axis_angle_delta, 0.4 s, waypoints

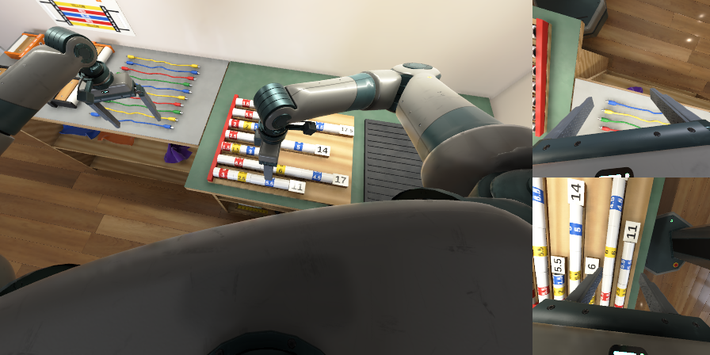R 389 -86 945, 0 0 -100, -92 39 0, 82. L 649 330 947, 0 0 -100, 0 100 0, 128. Base. Head -12 68. Camera 112 -11 1532, 37 -8 -93, -21 -98 0

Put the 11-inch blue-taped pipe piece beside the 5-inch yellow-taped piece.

right position: 7.7 -3.4 4.0; rotation: -0.73 0.16 -0.66 0.7; gripper: 12.8
left position: 0.0 0.0 0.0; rotation: 0.99 -0.13 -0.03 0.1
base: 0.0 0.0 0.0
head: 0.2 0.0
